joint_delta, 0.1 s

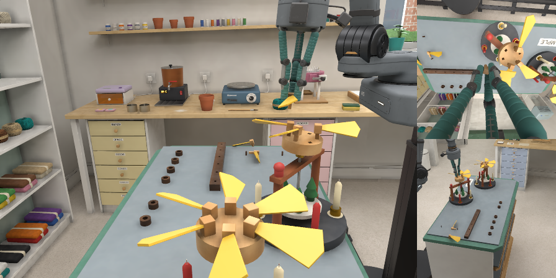R joints -20 -27 2 116 -21 67 -16, 416 255 1114, 8 4 -100, -71 70 -3, 16. Torso joints 822. Base. Camera 526 959 1256, 11 -94 -33, -99 -10 -4

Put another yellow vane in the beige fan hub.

R473469516434485573407485 B500500500
